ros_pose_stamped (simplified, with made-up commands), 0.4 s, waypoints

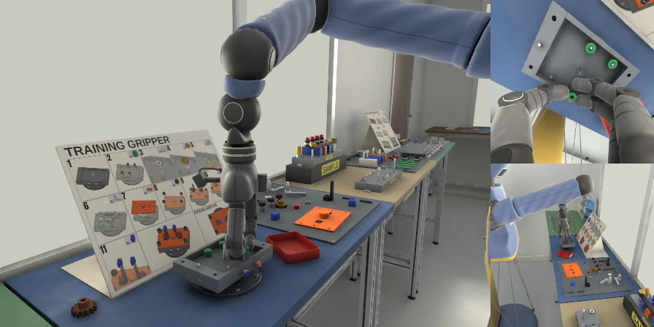R 548 177 58, 0 0 -100, 49 -87 0, 6, tips 0 -16 158, 15 9 159, -15 15 160. Base. Camera 185 646 342, 59 -79 -19, -80 -60 -1
pose: {position: {x: 0.5482, y: 0.1771, z: 0.0575}, orientation: {x: 0.967, y: 0.256, z: 0.002, w: 0.001}}
gripper: {position: 0.0059}
thumb: {thumb_x: 0.0000, thumb_y: -0.0164, thumb_z: 0.1579}
index: {index_x: 0.0152, index_y: 0.0089, index_z: 0.1589}
middle: {middle_x: -0.0152, middle_y: 0.0150, middle_z: 0.1596}
base: {forward: 0.0000, left: 0.0000, turn_left: 0.000}

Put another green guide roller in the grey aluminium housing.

pose: {position: {x: 0.5506, y: 0.1774, z: 0.0470}, orientation: {x: 0.968, y: 0.252, z: 0.006, w: 0.012}}
gripper: {position: 0.0034}
thumb: {thumb_x: 0.0000, thumb_y: -0.0155, thumb_z: 0.1577}
index: {index_x: 0.0152, index_y: 0.0093, index_z: 0.1588}
middle: {middle_x: -0.0152, middle_y: 0.0131, middle_z: 0.1586}
